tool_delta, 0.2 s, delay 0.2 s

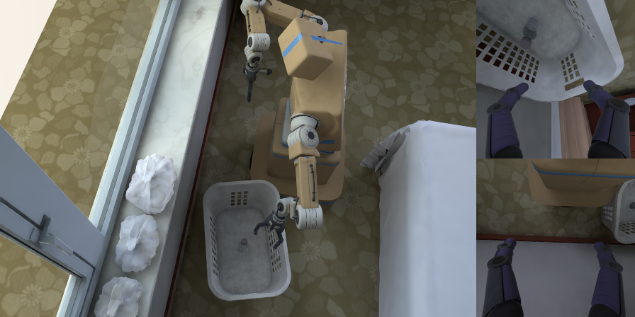R 133 1644 1165, 3 100 -1, -16 0 -99, 126, tips 0 -74 146, 0 74 147. L 210 1897 497, -30 87 -40, 81 0 -59, 92, tips 0 55 146, 0 -54 147. Camera 2261, 4 90 43, 100 -4 0

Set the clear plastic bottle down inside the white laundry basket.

R500500500t500500500i500500500 L498500501500500500501t500500500i500500500
